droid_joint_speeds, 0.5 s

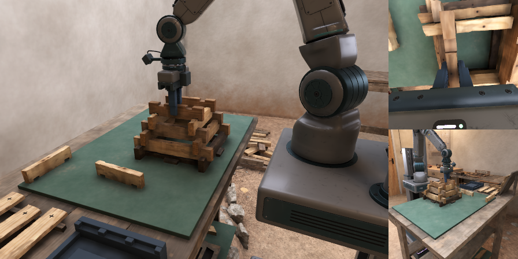R joints 30 19 40 121 -16 46 16, 462 29 165, -1 1 -100, 6 -100 -1, 18. Torso joints 529. Base. Camera 88 676 423, 40 -83 -40, -90 -43 -2

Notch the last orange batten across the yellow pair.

[-0.02, 0.03, -0.02, 0.01, -0.03, -0.04, 0.03, 1.00, 0.000, 0.000, 0.000, 0.000]
